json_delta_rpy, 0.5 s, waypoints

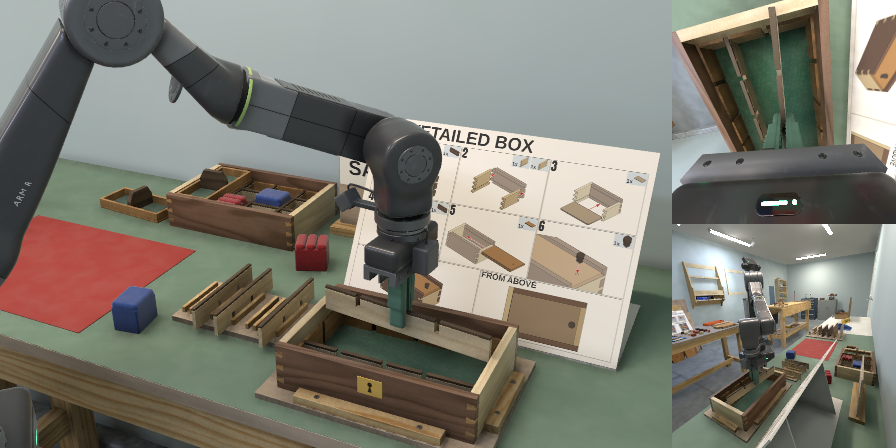R 654 -52 934, 0 0 -100, 79 61 0, 5. Base. Camera 284 -919 1504, 28 86 -42, 95 -32 -2

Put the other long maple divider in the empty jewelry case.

{"arm": {"position": {"x": -0.3, "y": 0.2, "z": -9.3}, "rotation": {"roll": 0.0, "pitch": 0.1, "yaw": 6.9}, "grip": 0.00}, "base": {"forward": 0.0, "left": -0.1, "turn_left": 0.0}}
